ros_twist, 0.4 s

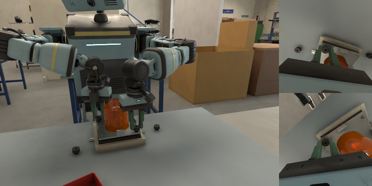R 392 -65 73, 0 0 -100, 37 93 0, 25. L 522 63 72, 0 0 -100, 8 -100 0, 24. Base. Camera 1122 -93 404, -91 26 -31, 27 96 -1

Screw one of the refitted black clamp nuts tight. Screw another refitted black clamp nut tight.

right_twist: {linear: {x: -0.002, y: -0.001, z: -0.001}, angular: {x: 0.00, y: 0.00, z: -2.13}}
right_gripper: {position: 0.000}
left_twist: {linear: {x: 0.001, y: -0.001, z: 0.000}, angular: {x: 0.00, y: 0.00, z: -2.13}}
left_gripper: {position: 0.000}
cmd_vel: {linear: {x: 0.000, y: 0.000}, angular: {z: 0.000}}
